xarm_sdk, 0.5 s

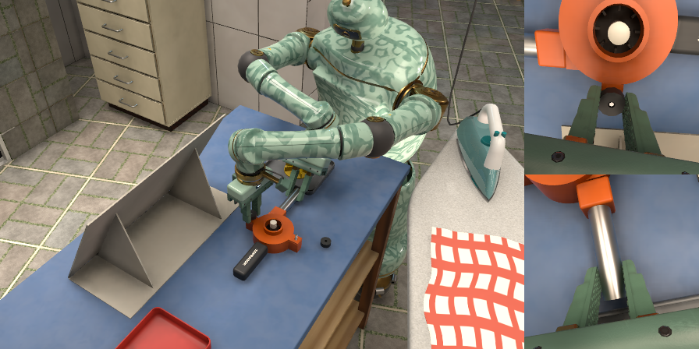R 561 177 839, 53 19 -83, 34 -94 0, 24. L 712 189 870, -1 0 -100, 98 20 -1, 24. Base. Camera 1200 868 1722, -46 -60 -66, -79 61 0
right.set_servo_cartesian([561.2, 176.8, 839.4, 179.8, -34.2, 19.7])
right.set_gripper_position(183)
left.set_servo_cartesian([712.5, 188.9, 869.5, -179.6, 0.0, 101.5])
left.set_gripper_position(184)
base.move(0.0, 0.0, 0.0)

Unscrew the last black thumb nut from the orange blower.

right.set_servo_cartesian([561.3, 176.6, 839.6, 179.8, -34.3, 19.2])
right.set_gripper_position(0)
left.set_servo_cartesian([712.7, 189.2, 870.8, -179.9, 0.0, 165.3])
left.set_gripper_position(1)
base.move(0.0, 0.2, 0.0)
